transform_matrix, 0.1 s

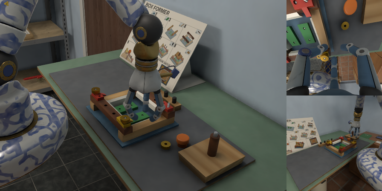R 405 -151 122, 1 0 -100, -63 -78 -1, 39, tips 0 -28 147, 24 13 146, -24 13 147. Base. Camera 1 -744 609, 48 71 -51, 84 -54 3
matrix: 0.779 -0.627 0.005 0.405 -0.627 -0.779 0.003 -0.151 0.002 -0.005 -1.000 0.122; gripper: 0.039; thumb: 0.000 -0.028 0.147; index: 0.024 0.013 0.146; middle: -0.024 0.013 0.147
base: 0.000 0.000 0.000

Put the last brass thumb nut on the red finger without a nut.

matrix: 0.954 -0.298 0.004 0.417 -0.298 -0.954 0.004 -0.163 0.002 -0.005 -1.000 0.112; middle: -0.024 0.014 0.146
